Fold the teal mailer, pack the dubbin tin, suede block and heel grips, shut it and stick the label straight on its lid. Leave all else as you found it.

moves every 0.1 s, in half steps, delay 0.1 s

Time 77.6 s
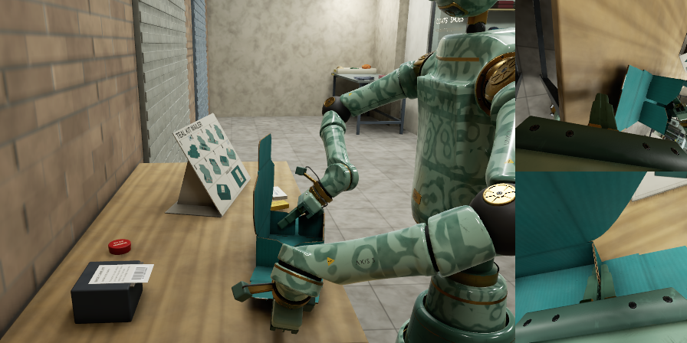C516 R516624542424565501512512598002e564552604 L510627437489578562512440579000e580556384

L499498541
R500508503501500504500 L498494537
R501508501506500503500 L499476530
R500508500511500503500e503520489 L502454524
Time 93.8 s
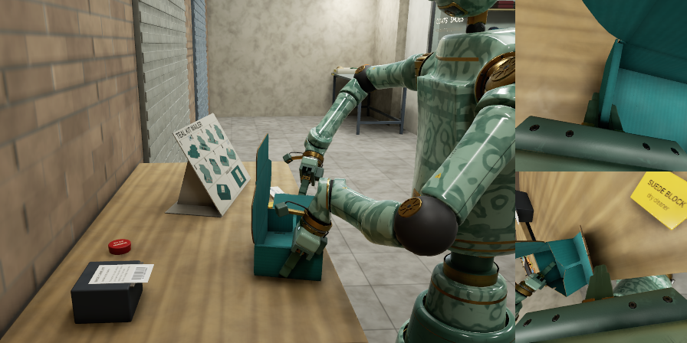C516 R532615571468575442513564575000e595529637 L515628482453588507514499599009e565569411

R480440428e470488488 L503498503
R480452425e460492481
R482466421e444488471
R480476417500500500535e440498464
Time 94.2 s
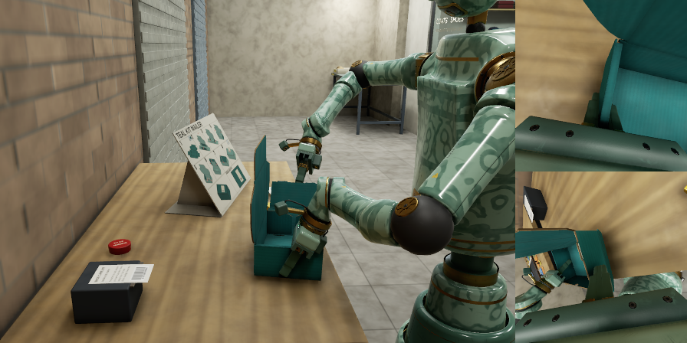C516 R528602556469575441513564575000e588525634 L515628482454589505514501599009e564569412

R485494430500504503500e453512468
R492510451500506506540e471526478
R498528470503506508531
R500544480507508510529
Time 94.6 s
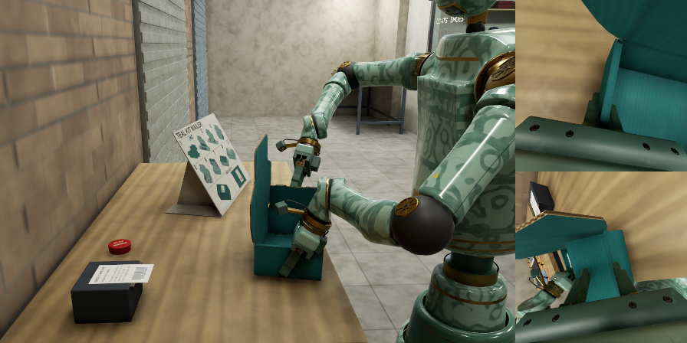C516 R524601541466574443513564576041e578527628 L515628482454588506516501599009e564569411

R498546482511508508500
R500544483514508508497
R501540487520508508500
R501536493524508509490
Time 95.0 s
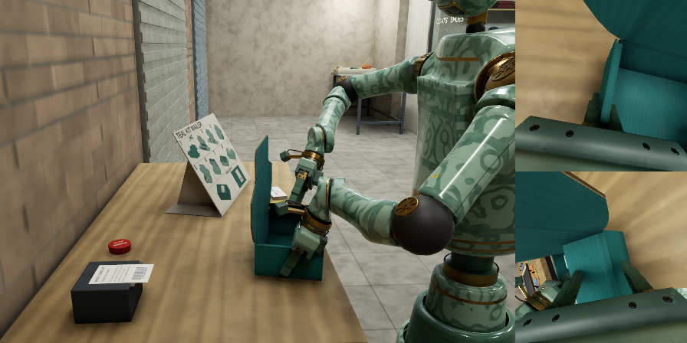C516 R524610537458576450513559579070e576539624 L515628482454589506516501599009e564569411

R500532497533508506500
R501530501543506505492e457516450 L500498500500498503500
R503532506548504505500e451510441
R503534506548502502494
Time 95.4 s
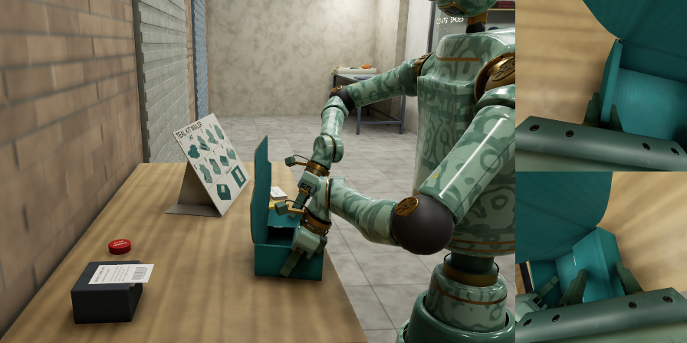C516 R523617536451583472516540590052e570545616 L515628482454589505515502599009e564569412

R502534507551502496500
R501532504554502491489
R503522511548500491500 L500500500
R505518518538498492490
